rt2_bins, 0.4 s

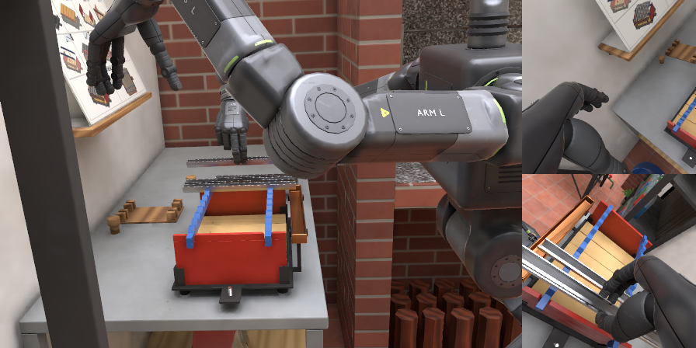R 462 -275 1021, 0 -6 -100, 0 100 -6, 16, tips 15 30 124, 23 61 126, 7 61 125, -10 43 56, -22 41 51. L 561 156 1268, -11 -16 -98, -90 43 3, 96, tips 15 12 123, 21 -106 124, 4 -106 125, -13 -107 122, -28 -104 102. Base. Camera 351 899 1364, 5 -95 -31, -100 -4 -5

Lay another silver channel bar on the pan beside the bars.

0 131 188 114 128 128 128 252 128 128 128 128 128 128 128 128 128 128 128 128 128 128 128 128 129 128 128 128 128 0 128 128 128 128 128 128 128 128 128 128 128 128 128 128 128 128 128 128
